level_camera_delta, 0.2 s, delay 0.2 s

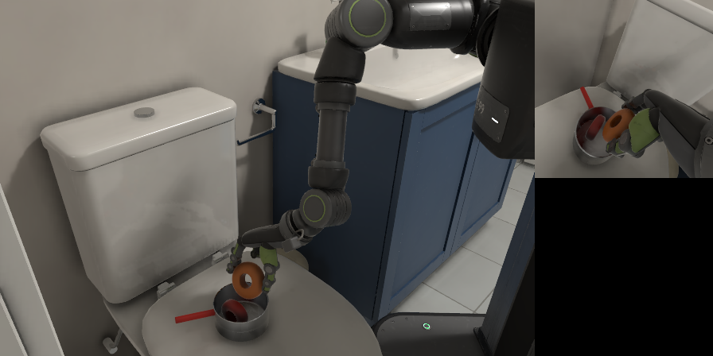R -39 575 619, -21 96 -20, -78 -4 62, 63, tips 16 10 114, 26 89 113, 6 88 114, -12 47 56, -26 45 51. Camera 674, -1 50 86, 100 1 0

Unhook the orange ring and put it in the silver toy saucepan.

R500520500500500500485t503518499i499494501m500494500r500501499l500500499
